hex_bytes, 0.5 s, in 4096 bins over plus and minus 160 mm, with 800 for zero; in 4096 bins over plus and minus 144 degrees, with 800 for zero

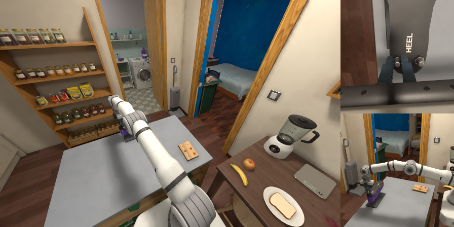R -395 640 694, 0 100 -1, 57 -1 -82, 15. Base. Camera 791, 0 61 79, 100 0 0

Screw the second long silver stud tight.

8007FC802805800B35FFF800800800
